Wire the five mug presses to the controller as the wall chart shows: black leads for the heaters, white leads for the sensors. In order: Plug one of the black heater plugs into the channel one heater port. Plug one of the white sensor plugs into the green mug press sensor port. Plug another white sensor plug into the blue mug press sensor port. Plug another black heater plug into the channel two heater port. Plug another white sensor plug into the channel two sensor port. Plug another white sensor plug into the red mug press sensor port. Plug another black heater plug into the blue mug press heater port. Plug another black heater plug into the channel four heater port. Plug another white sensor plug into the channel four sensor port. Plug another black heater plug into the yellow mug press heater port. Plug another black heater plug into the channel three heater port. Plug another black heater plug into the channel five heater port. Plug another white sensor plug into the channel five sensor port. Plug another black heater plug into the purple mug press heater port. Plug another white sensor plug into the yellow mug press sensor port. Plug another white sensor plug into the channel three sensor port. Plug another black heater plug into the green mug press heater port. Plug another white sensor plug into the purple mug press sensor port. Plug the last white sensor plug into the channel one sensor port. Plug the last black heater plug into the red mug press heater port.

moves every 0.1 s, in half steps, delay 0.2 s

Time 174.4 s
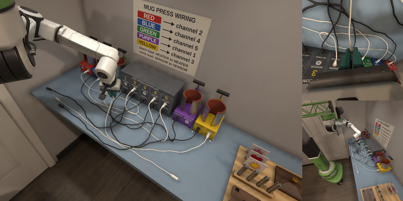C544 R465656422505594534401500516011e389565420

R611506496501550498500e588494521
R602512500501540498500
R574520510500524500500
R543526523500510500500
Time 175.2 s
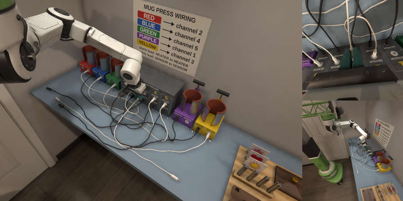C544 R495662426519594528417500555011e413567424

hold
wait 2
R501500502
R504500507
R509500511e508492502
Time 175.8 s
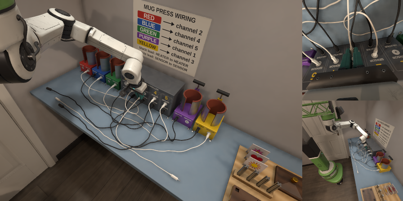C544 R496662427519594529417500555011e413568424

R511498513
R509498513
R510500515
R512500516
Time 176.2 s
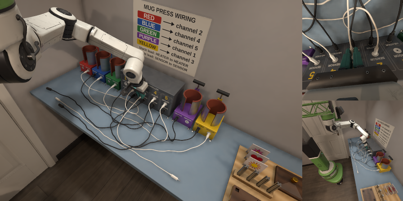C544 R497662429518594528416500555011e415567425

R512500516
R511500513
R509500513
hold
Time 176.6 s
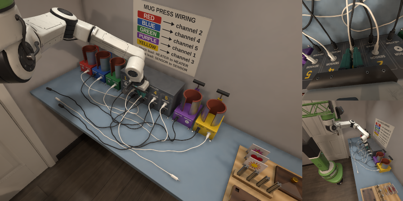C544 R498662431518594528417500555011e416567425

hold
R502500501
R499500498
R499500496
hold
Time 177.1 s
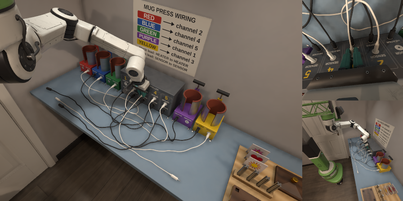C544 R499662432518594528417500555011e415567425

hold
R499500496498500499516
hold
hold
hold
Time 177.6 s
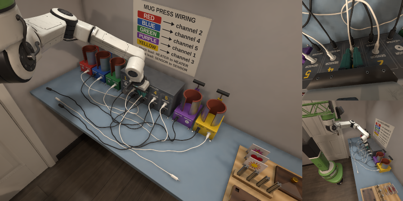C544 R499662432519594529416500555011e415568425

hold
hold
hold
R500498500
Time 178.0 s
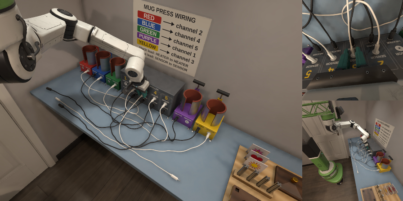C544 R499662431519594528417500555027e415568425

R495494495
R490484485
R473472472502496501495
R447462460502486501500e460472501
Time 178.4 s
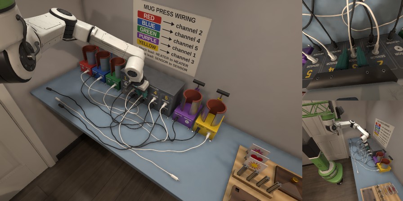C544 R498660430519594528417500555027e414567425

R419468465502470499500e443478496
R395486483501456498500e422494488
R382500498502448501500e416506482
R381506504502442501500e417514477
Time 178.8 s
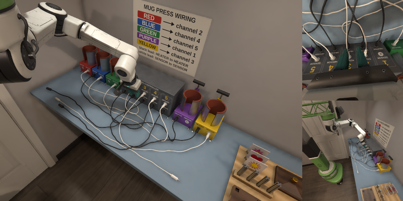C544 R482655423514593533407501537022e402563424

R386506505502440501500e424514474
R391506504502440501500e427516471
R396506502504438501500e433516471
R398506500504438501500e438516468
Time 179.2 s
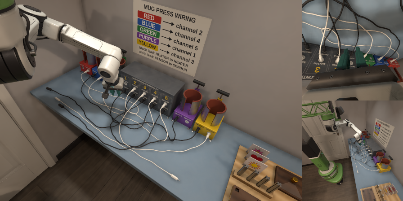C544 R457656424499593537400501495022e384566418

R397506498503440503500e438518464
R395506497503440503500e436512461
R392506492501438502500
R385504486501438502500
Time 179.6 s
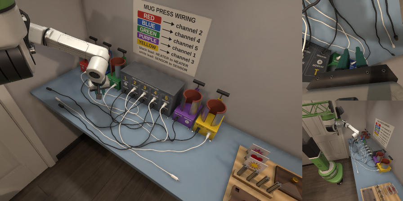C544 R435657424481592535413500451022e370569410

R381506479501444502500e422504437
R379506472501450502500e426496431
R388506470501458502500e432492431
R406506473501468502500e441488438
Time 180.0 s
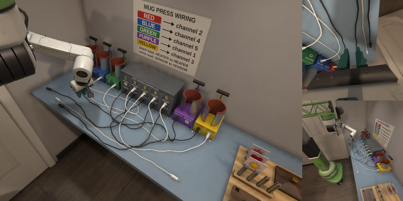C544 R410659420467591525440500420022e354570396

R426510483501480502500e460492451
R445518495499488502500e476496468
R462524504
R473526509
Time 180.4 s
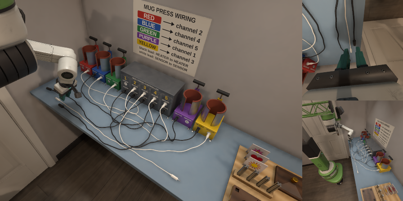C544 R393661416462591519455500411022e345568386

R483520510
hold
hold
hold
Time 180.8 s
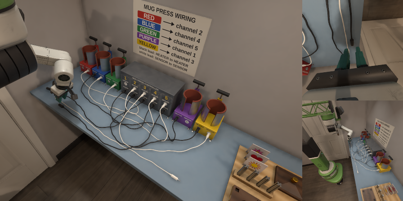C544 R389665417462591518455500410022e343569384

R495510503500502500497
R488524507500506500500
R478542511500512500500
R473554513502516501500e498512493
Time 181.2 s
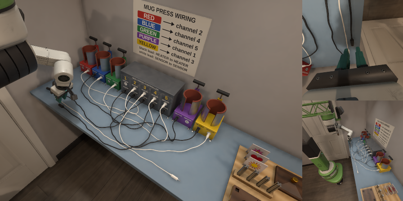C544 R388668418462591519454499411022e343570383

R481556509502514499500e503518497
R490548506
R496534501
R498522499500500500500
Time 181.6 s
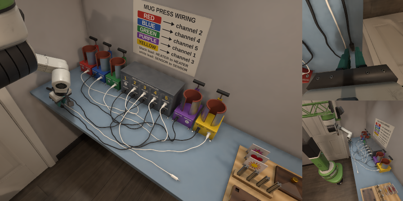C544 R384679420465591523446500416019e344574382

R501512498
hold
R500500500
R500500500500500500481
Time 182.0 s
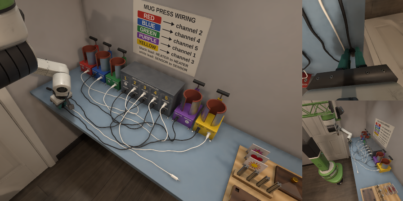C544 R383682420465591523446500416019e344577382

hold
hold
hold
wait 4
R502482501
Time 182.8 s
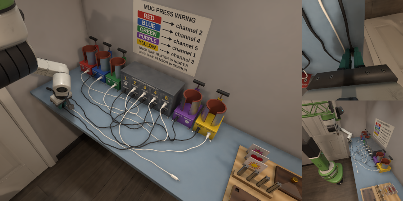C544 R383682420465591523446500416014e344577382

R508462502500504500500
R521440512500520500500e499450518
R542430528500538500500
R560446546500552500500
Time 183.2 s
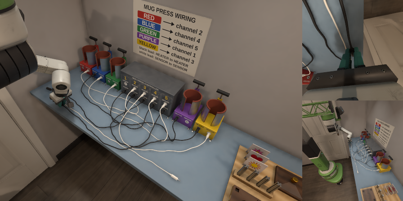C544 R386675421466591525441500419014e344571383

R569472557500560500500e526476539
R570490561500564500500e520496526
R567496558500564500500e513514512
R563498555500564500500e511510512
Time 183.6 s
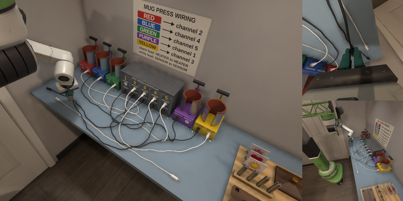C544 R399667432479591537413500451014e348564391

R564498553500566500500e511504513
R564498551501566498500e515506515
R564498551501566498500e515506515
R568498554500566500500e525508524
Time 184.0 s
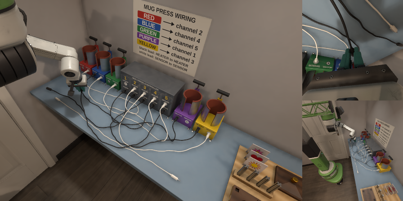C544 R413667444498591542400500497014e351566394

R569498557500564500500e528510527
R569504557501556498500e538514534
R564512553501546498500
R550528545502532501500
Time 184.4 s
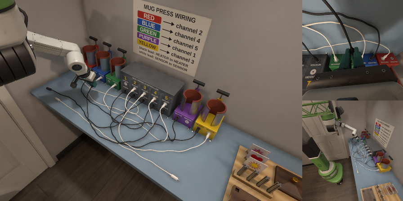C544 R427667456517591538409500541014e357568400

R533540536502518501500
R523534529
R518516524
R510502515
